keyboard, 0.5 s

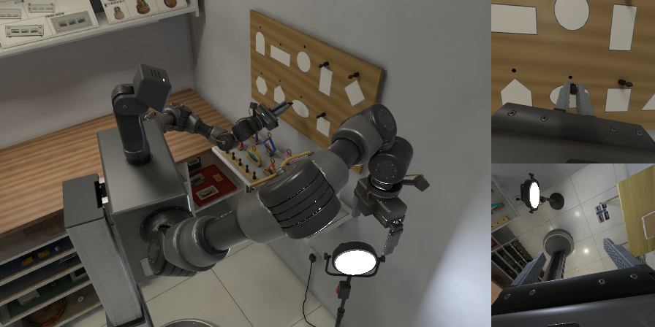R 271 690 589, 0 100 0, 37 0 -93, 110. L 140 834 1386, 84 -26 48, 53 19 -82, 13. Base. Camera 1209, -2 63 77, 100 3 0

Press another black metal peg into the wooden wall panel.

L> d21 r6 w15 i1 l1 x13
